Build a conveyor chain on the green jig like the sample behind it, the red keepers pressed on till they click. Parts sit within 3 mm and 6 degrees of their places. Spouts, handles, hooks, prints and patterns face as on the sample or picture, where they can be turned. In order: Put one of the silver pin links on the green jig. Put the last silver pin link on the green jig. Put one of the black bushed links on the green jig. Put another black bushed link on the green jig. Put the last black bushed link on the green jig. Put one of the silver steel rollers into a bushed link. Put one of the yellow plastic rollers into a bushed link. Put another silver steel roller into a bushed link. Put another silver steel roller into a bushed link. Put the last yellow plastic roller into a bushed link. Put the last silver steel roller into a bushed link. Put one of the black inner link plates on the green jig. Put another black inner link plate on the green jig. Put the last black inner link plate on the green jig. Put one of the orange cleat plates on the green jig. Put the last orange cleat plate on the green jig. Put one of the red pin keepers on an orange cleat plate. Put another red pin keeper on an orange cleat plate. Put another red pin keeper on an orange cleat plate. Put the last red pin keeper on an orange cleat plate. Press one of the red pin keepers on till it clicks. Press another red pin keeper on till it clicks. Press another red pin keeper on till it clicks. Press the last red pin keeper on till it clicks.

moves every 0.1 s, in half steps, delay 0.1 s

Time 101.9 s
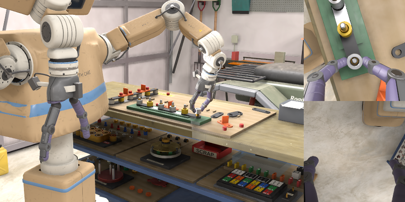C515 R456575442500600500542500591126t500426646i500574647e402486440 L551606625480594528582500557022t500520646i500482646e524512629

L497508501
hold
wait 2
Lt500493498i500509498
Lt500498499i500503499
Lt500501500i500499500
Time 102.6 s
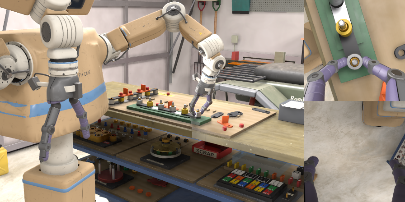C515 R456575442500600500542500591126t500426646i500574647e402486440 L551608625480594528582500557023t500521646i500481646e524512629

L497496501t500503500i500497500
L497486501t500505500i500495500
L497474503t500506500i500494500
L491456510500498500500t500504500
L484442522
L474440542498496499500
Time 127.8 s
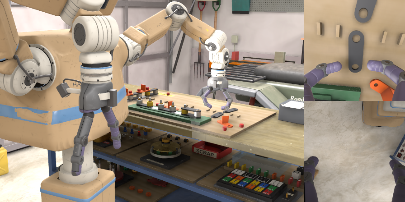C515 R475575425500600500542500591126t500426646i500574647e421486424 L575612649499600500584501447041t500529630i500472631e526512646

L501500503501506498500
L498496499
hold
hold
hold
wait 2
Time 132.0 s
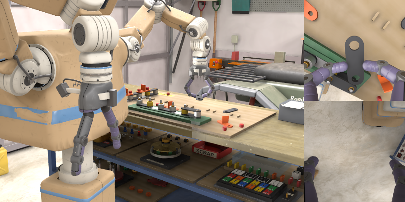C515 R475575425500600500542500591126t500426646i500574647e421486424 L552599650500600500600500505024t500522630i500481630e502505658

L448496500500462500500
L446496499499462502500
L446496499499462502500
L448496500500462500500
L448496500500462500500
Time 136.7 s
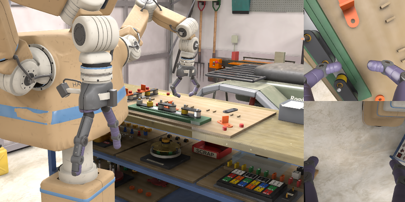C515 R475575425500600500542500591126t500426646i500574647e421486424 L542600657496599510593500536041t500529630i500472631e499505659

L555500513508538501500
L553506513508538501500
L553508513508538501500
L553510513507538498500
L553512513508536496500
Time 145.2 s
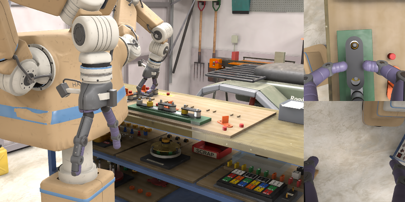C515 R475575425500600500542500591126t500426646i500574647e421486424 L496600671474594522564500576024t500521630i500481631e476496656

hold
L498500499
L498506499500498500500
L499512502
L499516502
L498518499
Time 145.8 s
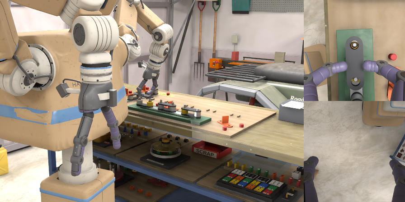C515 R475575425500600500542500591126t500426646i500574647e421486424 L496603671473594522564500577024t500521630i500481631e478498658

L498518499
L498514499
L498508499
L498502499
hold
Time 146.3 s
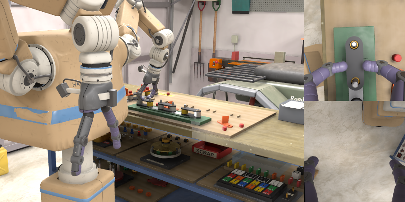C515 R475575425500600500542500591126t500426646i500574647e421486424 L496607671473594522564500577024t500521630i500481631e479500659

hold
Lt500497499i500505498
Lt500499500i500501500
L498496499t500502500i500498500
L498494499t500505500i500495500
L498486499t500508500i500491500
L500476500t500504500i500494500
L508466502497502495500t500504500i500494500
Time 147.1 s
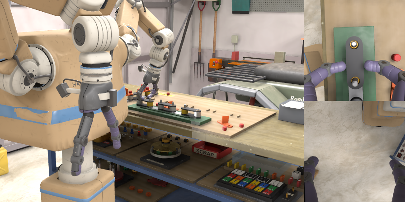C515 R475575425500600500542500591126t500426646i500574647e421486424 L496605671474594522564500577035t500527630i500476631e478499658

L523462507494504492500
L542472514489506488500
L561488518486508485500
L575500522483508480500
L582508525480510477500
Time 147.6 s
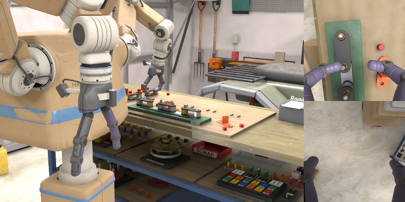C515 R475575425500600500542500591126t500426646i500574647e421487424 L510600675486598513568500573042t500530630i500471631e476498658

L573520522481510479500
L563532518485508482500
L544528512489506488500
L525518506494504492500
L510508503
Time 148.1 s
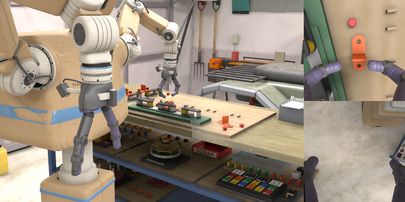C515 R475575425500600500542500591126t500426646i500574647e421487424 L525607679499600500573501569042t500530630i500471631e481506663

L502500501
L498496499
hold
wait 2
L496504499
L496512499
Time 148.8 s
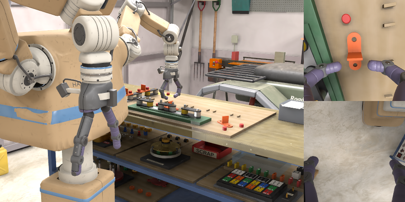C515 R475575425500600500542500591126t500426646i500574647e421486424 L526607679500600500573500569042t500530630i500471631e481507663

L498522499
L498528499t500493500i500505500
L499526497
L496516499i500505500
L498506499t500497500i500505500
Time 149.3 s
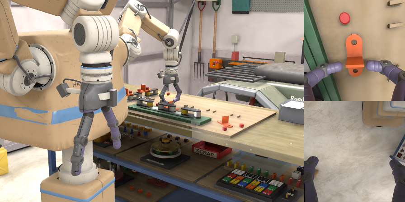C515 R475575425500600500542500591126t500426646i500574647e421487424 L526614679500600500573500569033t500524630i500475631e483511665

L498500499t500503500i500505500
Li500505500
Lt500502499i500501499
Lt500497499i500503498
Lt500495498i500506497
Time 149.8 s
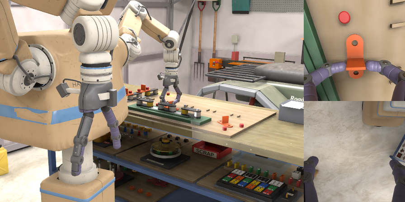C515 R475575425500600500542500591126t500426646i500574647e421486424 L526615679500600500573500569027t500524630i500480630e483511665

L496494499t500493498i500508497
L496482499i500508497
L497466497
L490442491500498500500i500508497
L477422480500496500500
L460422462500492500500
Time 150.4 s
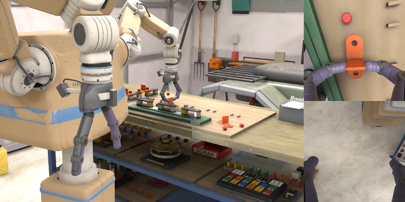C515 R475575425500600500542500591126t500426646i500574647e421487424 L525606677500600500572500569025t500523630i500481630e478504662

L445436444498490499500
L436464437498488499500e425484480
L436488437498488499500e423518496
L450502452497490501500e443536509
L469506471497494501500e467534512
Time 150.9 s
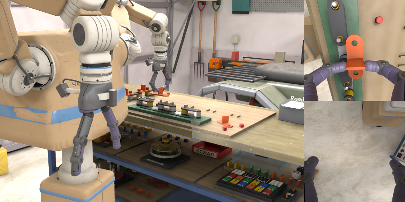C515 R475575425500600500542500591126t500426646i500574647e421486424 L510596663501600501565499576025t500523630i500481630e459503658

L486504485e487520508
hold
hold
hold
L497502501502500501500
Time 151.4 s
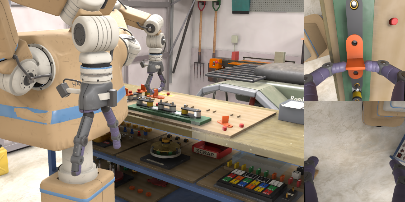C515 R475575425500600500542500591126t500426646i500574647e421486424 L508597661500600500564500577025t500523630i500481630e457505659

L499508502
L500514500502500501500
L498518499
L498516499
L497512501
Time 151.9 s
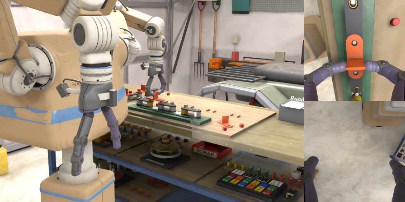C515 R475575425500600500542500591126t500426646i500574647e421486424 L508601661500600501564499577025t500523630i500481630e459507661

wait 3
Lt500497499i500504499
L498496499t500499500i500501500
Lt500502500i500498500
L498494499t500504500i500496500
L498484499t500507500i500492499
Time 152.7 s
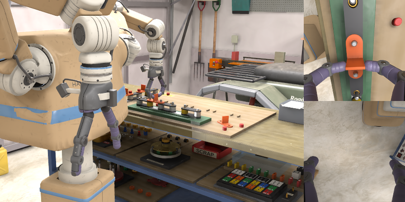C515 R475575425500600500542500591126t500426646i500574647e421486424 L508602661500600501564499577030t500525630i500479631e460507661

L499472497t500501500i500497500
L507466492500502500500t500503500i500494500
L522466484500506500500t500501500i500497500
L547478471500510500500
L565492460500514500500
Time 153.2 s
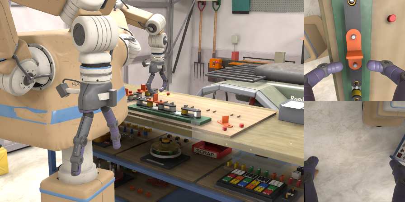C515 R475575425500600500542500591126t500426646i500574647e421486424 L511595659500600502566499575040t500529630i500472630e464504660

L581498451498518499500
L587498446498520499500
L587498444500518500500e602506502
L587498444501518498500e602500489
L587506444499520497500e601510487
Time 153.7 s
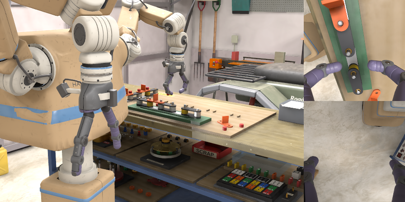C515 R475575425500600500542500591126t500426646i500574647e421486424 L536595643499600502578500562041t500529630i500472630e490504661

L589512445499520497500e602522483
L589520445499520497500e603526473
L587522446499518497500e596518462
L589524445499518497500e593506446
L587524446499520497500
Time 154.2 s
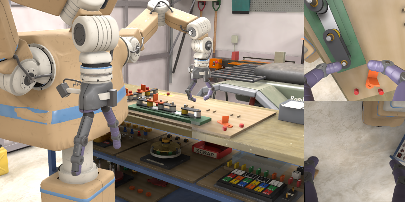C515 R475575425500600500542500591126t500426646i500574647e421486424 L558600630499600501587500549041t500529630i500472630e516508651

L582524447499520497500
L574522454499518497500
L553516467499512497500
L531508481499508496500
L513502492
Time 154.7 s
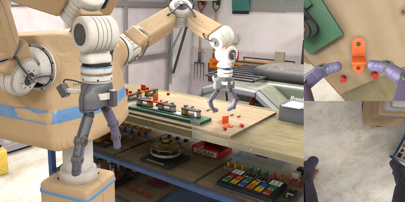C515 R475575425500600500542500591126t500426646i500574647e421486424 L576607618499600500593501536041t500529630i500472630e532509636

hold
hold
L498496499500500500500
hold
hold
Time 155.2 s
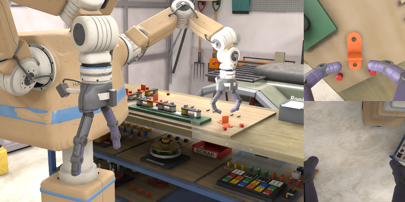C515 R475575425500600500542500591126t500426646i500574647e421486424 L578607617500600500594500535041t500529630i500472630e532509636

L497502501
L497510501
L497522501
L498530499t500493500i500505500
L496526499
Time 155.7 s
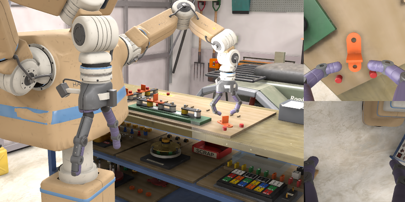C515 R475575425500600500542500591126t500426646i500574647e421486424 L578611618500600500594500535041t500529630i500472630e533512636

L498516499
Li500505500
L496500501t500499500i500505500
Lt500498499
Lt500502499i500501499
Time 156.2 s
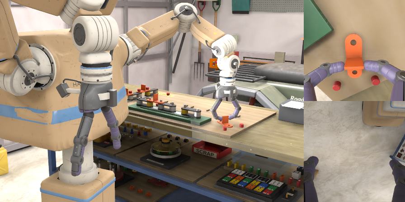C515 R475575425500600500542500591126t500426646i500574647e421486424 L578614618500600500594500535028t500523630i500479630e534513636

Lt500499498i500503498
Lt500497498i500506497
L498494499i500507497
L498484499t500495499i500508498
L497470501t500495499
L491450503500498500500
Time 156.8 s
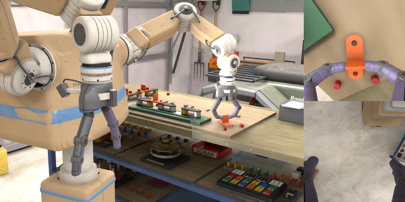C515 R475575425500600500542500591126t500426646i500574647e421486424 L578611618500600500594500535026t500522630i500480630e533512636

L481432506500496500500t500494498i500508497
L463426515500490500500
L443430526500482500500
L428448535500476500500
L415468542502474501500
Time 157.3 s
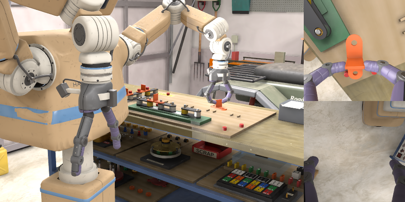C515 R475575425500600500542500591126t500426646i500574647e421486424 L565595624501600499587499548025t500522630i500480630e520505647

L412486543501472503500e433504552
L410494544501472503500e426490539
L407498546501472503500e419482530
L408498544501472503500e416484525
L418502539499474502500e424490520
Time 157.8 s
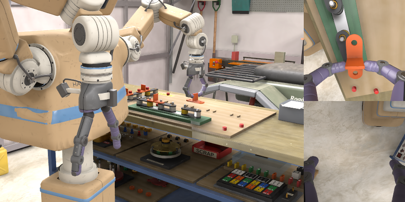C515 R475575425500600500542500591126t500426646i500574647e421486424 L544595635501600500574499567025t500522630i500480630e498504658

L428504533499478502500
L448506523501484503500
L468506515502490501500
L486502506
hold
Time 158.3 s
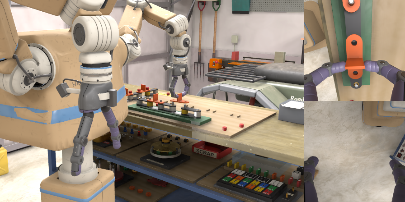C515 R475575425500600500542500591126t500426646i500574647e421486424 L532597641501600500565499576025t500522630i500480630e487503661

hold
L498500499503500505500
L498506499506500508500
L498514499
L498520499
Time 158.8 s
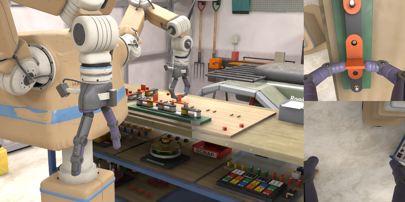C515 R475575425500600500542500591126t500426646i500574647e421486424 L532599641497600503565500576025t500522630i500480630e491504660

L496516501
L496510501
L498502499
hold
hold
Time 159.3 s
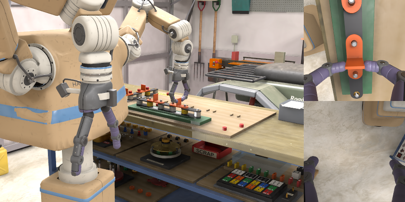C515 R475575425500600500542500591126t500426646i500574647e421486424 L532602641497600503565500576025t500522630i500480631e492506661

hold
Lt500497499i500505498
Lt500500501i500501500
Lt500502500i500498500
L498494499t500504500i500496500
L498482499t500507500i500493500
L499470497t500500499i500499500
L508464490t500497500i500501500
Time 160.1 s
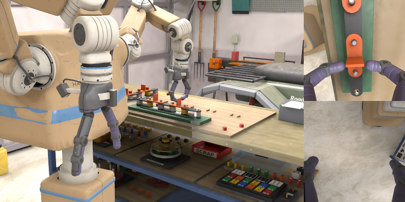C515 R475575425500600500542500591126t500426646i500574647e421486424 L533599640497600503565500576036t500528631i500475631e491504660

L518468478500504500500
L538480460500508500500t500497500
L554492444498510499500i500501500
L566498433499510497500
L570502428499512497500
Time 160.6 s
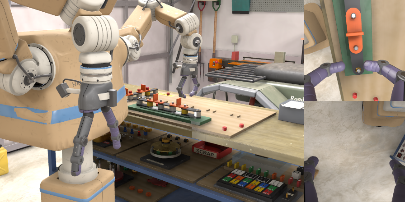C515 R475575425500600500542500591126t500426646i500574647e421486424 L544594629497600503570500571029t500523630i500478631e505504656

L573514425497514497500
L573526425497514497500
L570536428497512497500
L570542428497512497500
L563544434497512495500
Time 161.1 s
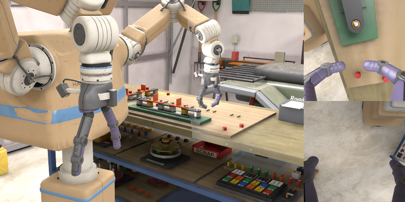C515 R475575425500600500542500591126t500426646i500574647e421486424 L563603609498600502578501563028t500523630i500478631e527504638

L557544441497510495500
L541534457497508497500
L528520473497506497500
L513508487
hold
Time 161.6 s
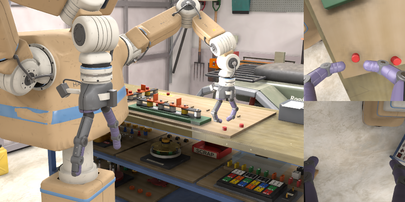C515 R475575425500600500542500591126t500426646i500574647e421486424 L573611598499600500582500558028t500523630i500478631e537508626

hold
hold
hold
hold
L499504502
L499512502
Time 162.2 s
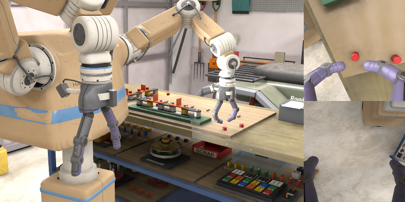C515 R475575425500600500542500591126t500426646i500574647e421486424 L574612599500600500582500558028t500523630i500478631e537509626

L497522501
L497530501t500496500i500505500
L497526501
L498516499t500496500i500505500
L498506499t500497500i500505500
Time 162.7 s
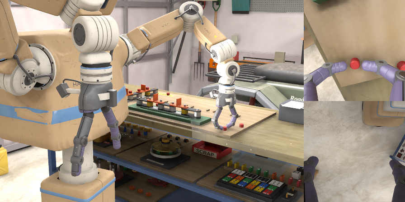C515 R475575425500600500542500591126t500426646i500574647e421486424 L574618599500600500582500558021t500519630i500482631e539512625

Lt500497500i500505500
Lt500497500i500505500
Lt500497500i500505500
Lt500500499i500502499
Lt500499498i500505497
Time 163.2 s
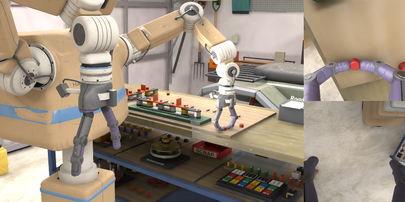C515 R475575425500600500542500591126t500426646i500574647e421486424 L574619599500600500582500558014t500516631i500486632e539512625

L498496499t500497497i500507495
L498488499t500496497
L497474501t500494498i500508497
L492456506i500507497
L485440514
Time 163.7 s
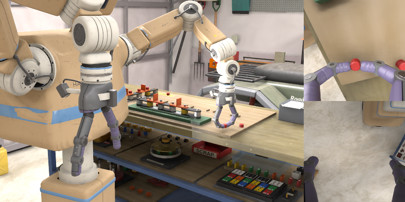C515 R475575425500600500542500591126t500426646i500574647e421486424 L573612599500600500582500558012t500516630i500487630e537510627

L470434528
L457436543i500508496
L444450557
L434466567
L430482572
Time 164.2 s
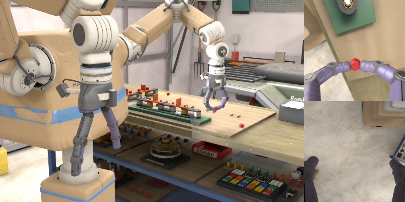C515 R475575425500600500542500591126t500426646i500574647e421486424 L562600611501600500582500558012t500516630i500487630e523504642

L428494571
L428498571e430518561
L431498570e427510550
L435500565e429504538
L442502555e438496524
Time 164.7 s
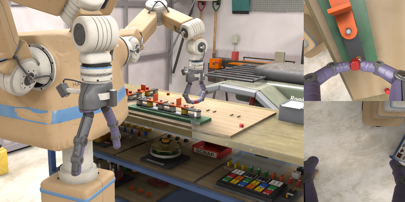C515 R475575425500600500542500591126t500426646i500574647e421486424 L544600629501600499582500558012t500516630i500487630e503508659

L457504541e456492511
L473504525
L486502510
hold
hold
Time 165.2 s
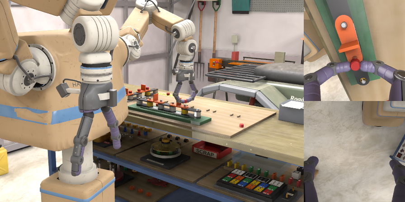C515 R475575425500600500542500591126t500426646i500574647e421486424 L538601635500600500582500558012t500516630i500487630e496507660

L497500501
L498504499
L498508499
L498512499
L498510499
L496508499
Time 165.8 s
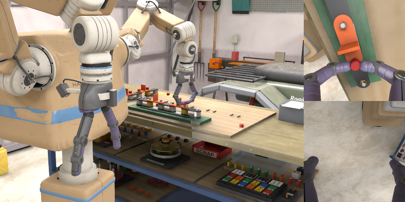C515 R475575425500600500542500591126t500426646i500574647e421486424 L538604635500600500582500558012t500516630i500487630e498508661

hold
hold
L497496501
hold
Lt500497498i500506497
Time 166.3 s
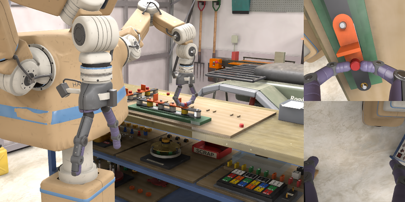C515 R475575425500600500542500591126t500426646i500574647e421486424 L538605635500600500582500558012t500516630i500487630e498509661

Lt500499499i500502499
L498496499t500501500i500499500
Lt500503500i500497500
L498494499t500505500i500495500
L498484499t500507501i500492500
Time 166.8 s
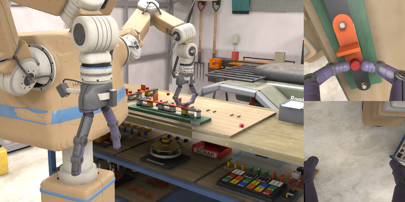C515 R475575425500600500542500591126t500426646i500574647e421486424 L538605635500600500582500558016t500518630i500485630e498509661

L501472498t500505500
L513466492t500502500
L533470483
L555482472t500499500
L577492464
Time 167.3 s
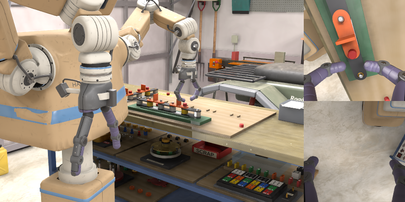C515 R475575425500600500542500591126t500426646i500574647e421486424 L543598633500600500582500558029t500523630i500478631e503507658

L588498457
L590502456
L591510454
L591520454
L591528454
